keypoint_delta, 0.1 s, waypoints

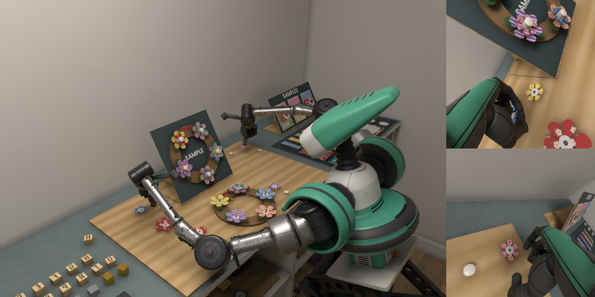R 92 769 1580, 1 100 1, 14 -1 99, 29, tips 16 16 107, 16 77 108, 6 44 74, -10 40 66, -22 39 60. L -261 765 1081, -1 100 1, 9 2 -100, 0, tips 17 -39 107, 19 -51 108, 6 -44 71, -9 -40 63, -21 -40 57. Base. Camera 829, -1 45 89, 100 2 0

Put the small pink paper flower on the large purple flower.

R502505519496501504501501494t500500500i500500500m500500500r500500500l500500500 L499500500501501496500501505t500498499i500501499m500500501r500500500l501500501 B500500500
